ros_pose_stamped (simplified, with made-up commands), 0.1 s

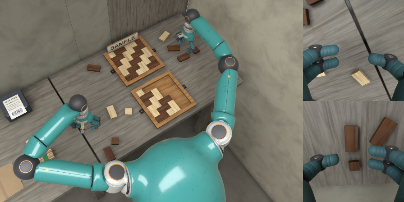R 650 -367 97, 0 0 -100, 99 16 0, 43, tips 0 -31 130, 12 30 131, -12 30 131. L 397 273 99, 0 1 -100, 31 95 0, 44, tips 0 31 130, 12 -30 131, -12 -30 131. Base. Camera -211 274 1423, 41 -23 -88, -39 -92 5
right_pose: {position: {x: 0.6495, y: -0.3672, z: 0.0967}, orientation: {x: -0.647, y: -0.762, z: 0.000, w: 0.002}}
right_gripper: {position: 0.0435}
right_thumb: {thumb_x: 0.0000, thumb_y: -0.0308, thumb_z: 0.1299}
right_index: {index_x: 0.0115, index_y: 0.0298, index_z: 0.1311}
right_middle: {middle_x: -0.0115, middle_y: 0.0298, middle_z: 0.1310}
left_pose: {position: {x: 0.3970, y: 0.2729, z: 0.0987}, orientation: {x: -0.157, y: -0.988, z: -0.003, w: 0.002}}
left_gripper: {position: 0.0441}
left_thumb: {thumb_x: 0.0000, thumb_y: 0.0313, thumb_z: 0.1295}
left_index: {index_x: 0.0115, index_y: -0.0296, index_z: 0.1307}
left_middle: {middle_x: -0.0115, middle_y: -0.0302, middle_z: 0.1309}
base: {forward: 0.0000, left: 0.0000, turn_left: 0.000}

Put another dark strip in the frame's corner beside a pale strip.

right_pose: {position: {x: 0.6500, y: -0.3681, z: 0.0959}, orientation: {x: -0.647, y: -0.762, z: 0.000, w: 0.003}}
right_gripper: {position: 0.0436}
right_thumb: {thumb_x: 0.0000, thumb_y: -0.0310, thumb_z: 0.1299}
right_index: {index_x: 0.0115, index_y: 0.0299, index_z: 0.1310}
right_middle: {middle_x: -0.0115, middle_y: 0.0299, middle_z: 0.1309}
left_pose: {position: {x: 0.3976, y: 0.2720, z: 0.0984}, orientation: {x: -0.157, y: -0.988, z: -0.003, w: 0.002}}
left_gripper: {position: 0.0445}
left_thumb: {thumb_x: 0.0000, thumb_y: 0.0323, thumb_z: 0.1295}
left_index: {index_x: 0.0115, index_y: -0.0297, index_z: 0.1306}
left_middle: {middle_x: -0.0115, middle_y: -0.0303, middle_z: 0.1308}
base: {forward: 0.0017, left: -0.0194, turn_left: 0.029}
